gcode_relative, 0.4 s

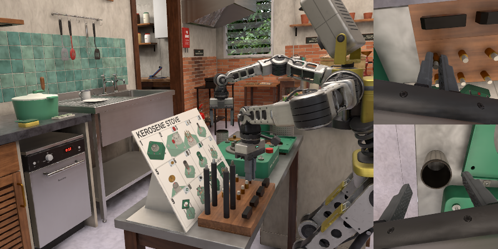R 577 -129 895, -1 0 -100, -95 -30 1, 83. L 312 315 812, 0 0 -100, 30 96 0, 11. Base. Camera 35 1324 1207, 44 -87 -20, -90 -44 -4

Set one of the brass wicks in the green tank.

T2 G91 G1 X20.7 Y-50.0 Z47.1 A0.0 B0.0 C0.0 S0.4
